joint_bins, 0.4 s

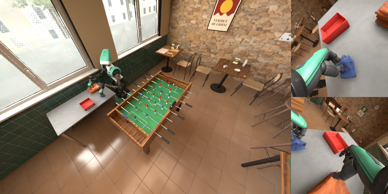R joints 37 24 -32 110 38 -71 3, 529 -34 154, 17 13 -98, 75 63 21, 41, tips 15 8 125, 15 85 126, 6 44 75, -10 40 66, -21 39 59. L joints 9 23 -20 127 4 -92 36, 434 165 64, -6 -1 -100, -99 -13 6, 0, tips 17 -44 122, 19 -61 126, 3 -56 125, -12 -50 122, -28 -53 109. Torso joints 259. Base. Camera 635 1816 1436, -41 -53 -74, -74 67 -6

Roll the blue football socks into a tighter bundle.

128 128 128 128 128 128 128 110 128 128 128 128 128 128 128 128 128 128 128 128 128 128 128 140 125 129 124 132 119 124 0 128 128 128 128 129 127 128 128 128 128 128 128 128 129 128 128 128 128 128
